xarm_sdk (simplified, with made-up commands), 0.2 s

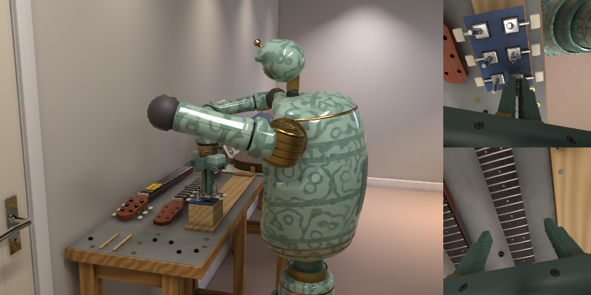R 470 -474 102, -1 0 -100, -100 3 1, 76. L 330 22 133, 0 0 -100, -92 40 0, 6. Base. Camera -90 1447 606, 25 -94 -22, -97 -26 1
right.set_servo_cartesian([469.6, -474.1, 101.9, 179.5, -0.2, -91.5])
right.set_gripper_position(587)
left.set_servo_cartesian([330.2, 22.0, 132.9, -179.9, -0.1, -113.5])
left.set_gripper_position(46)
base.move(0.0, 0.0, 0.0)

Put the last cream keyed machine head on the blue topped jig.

right.set_servo_cartesian([469.8, -474.1, 101.8, 179.5, -0.2, -91.5])
left.set_servo_cartesian([331.1, 24.0, 128.5, -179.9, -0.1, -113.5])
left.set_gripper_position(0)
base.move(0.0, 0.1, 0.0)
